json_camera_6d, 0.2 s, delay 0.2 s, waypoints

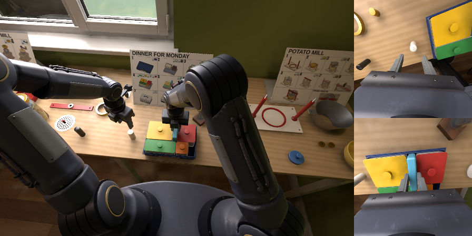R -6 49 805, 0 54 84, 100 8 -5, 21. L -230 23 757, 0 54 84, 87 41 -26, 50. Base. Head 5 57. Camera 798, 0 -54 -84
{"right": {"position": [-0.006, 0.049, 0.805], "rotation": [0.099, -0.835, 0.541, 0.995, 0.085, -0.051], "gripper": 0.021}, "left": {"position": [-0.230, 0.023, 0.757], "rotation": [0.489, -0.734, 0.472, 0.872, 0.412, -0.263], "gripper": 0.050}, "base": [0.000, 0.000, 0.000], "head": [0.086, 0.996]}

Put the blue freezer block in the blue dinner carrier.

{"right": {"position": [-0.006, 0.059, 0.820], "rotation": [0.099, -0.836, 0.539, 0.995, 0.084, -0.053], "gripper": 0.000}, "left": {"position": [-0.229, 0.023, 0.757], "rotation": [0.500, -0.726, 0.473, 0.866, 0.418, -0.275], "gripper": 0.050}, "base": [0.000, 0.000, 0.000], "head": [0.089, 0.995]}
